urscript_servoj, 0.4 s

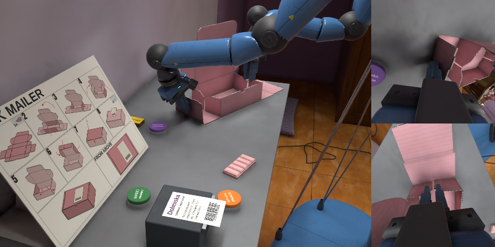R joints -26 13 86 2 -97 129, 475 -12 71, 2 4 -100, -98 21 -1, 16. L joints 21 30 51 23 -96 -34, 542 305 40, -9 -45 -89, -18 -87 46, 0. Torso joints 739. Base. Camera -116 1183 575, 53 -71 -47, -80 -60 1
servoj([-0.4605, 0.2277, 1.5082, 0.0298, -1.7003, 2.2459]) # right
rq_move(213) # right
servoj([0.3717, 0.5170, 0.8908, 0.3956, -1.6721, -0.5881]) # left
rq_move(255) # left
set_torso([0.739])
set_base([0.000, 0.000, 0.0000])

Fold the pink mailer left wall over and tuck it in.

servoj([-0.4628, 0.2262, 1.4781, 0.0311, -1.6843, 2.2469]) # right
rq_move(206) # right
servoj([0.3398, 0.4615, 1.0515, 0.4085, -1.7566, -0.5172]) # left
set_torso([0.738])
set_base([0.000, 0.000, -0.0001])
